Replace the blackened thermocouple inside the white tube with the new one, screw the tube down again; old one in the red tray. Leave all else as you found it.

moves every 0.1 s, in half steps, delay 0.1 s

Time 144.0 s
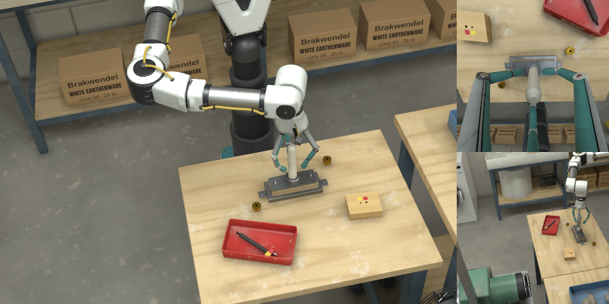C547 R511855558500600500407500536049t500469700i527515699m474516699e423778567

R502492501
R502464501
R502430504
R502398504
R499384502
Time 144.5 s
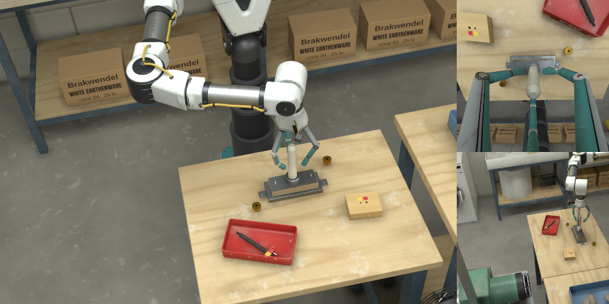C547 R511850558500600500407500536050t500469700i527516699m473516699e423776567

R480392490
R457410475500498500500
R427444457500496500500
R407474444
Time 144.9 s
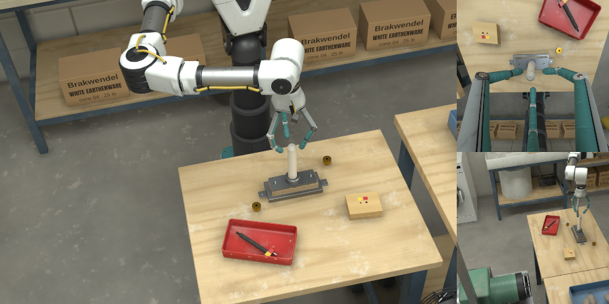C547 R509832556500600499407501535050t500469700i527516699m473516699e420767567

R399506438500496500500
R402528441502494501500
R421560452
R441586465e458534516
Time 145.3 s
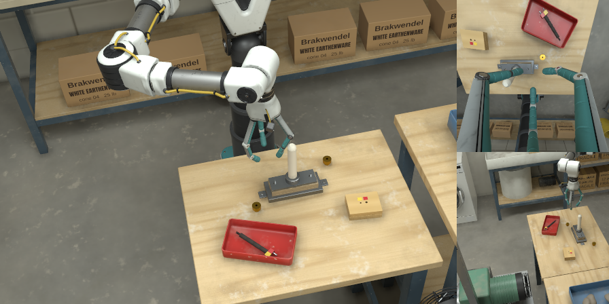C547 R492831546501600500406501533050t500469700i527516699m473516699e406767570

R469610481e473542512
R486618492497500500500
R497620500
R500612503
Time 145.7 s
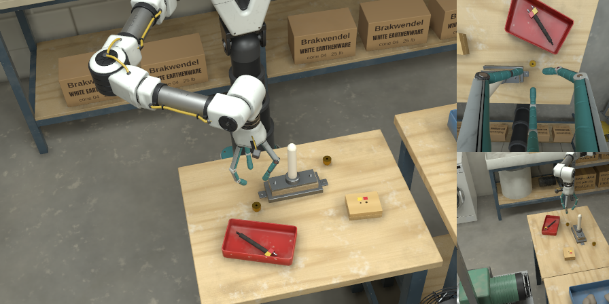C547 R484848541500600501405500532050t500469700i527516699m473516699e401773572

R503596502
R503574502
R503544502
R502520504
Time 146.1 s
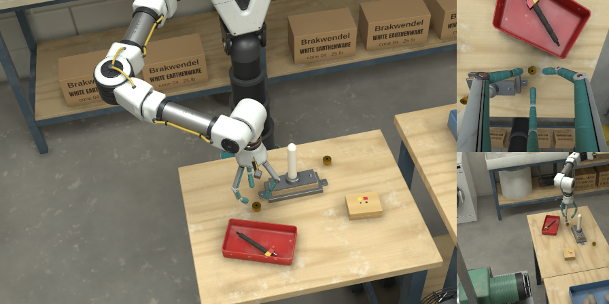C547 R484866541500600500405500532050t500469700i527516699m473516699e402781573

hold
hold
hold
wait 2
R500520503t500501500i499500500m500499500
